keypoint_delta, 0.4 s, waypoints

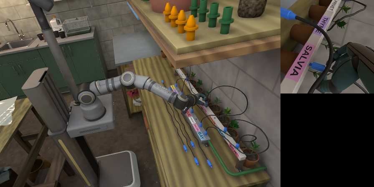R 308 688 761, 86 50 -11, 18 -9 98, 11, tips 14 22 90, 15 54 91, 5 37 62. Base. Camera 814, -8 60 80, 99 13 0

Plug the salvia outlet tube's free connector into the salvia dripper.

R504492499498505510495506494t500504500i501493500m500500500 B500500500
